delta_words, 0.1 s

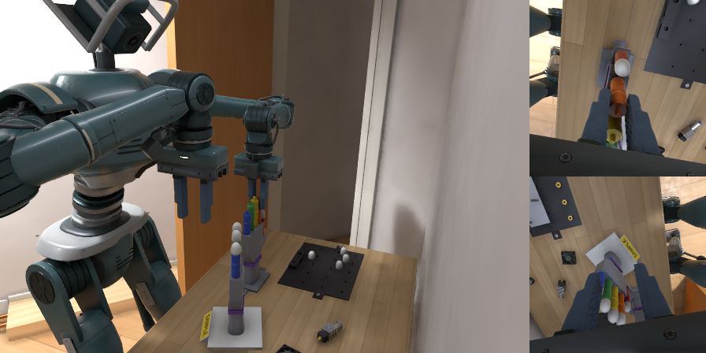R -115 295 663, 0 100 0, -93 0 38, 35. L -7 393 950, 0 100 -1, 92 0 -38, 17. Base. Camera 596, 1 32 95, 100 -3 0

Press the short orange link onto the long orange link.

R right 0 L up 3 tipaway 0 open 13 B500500500
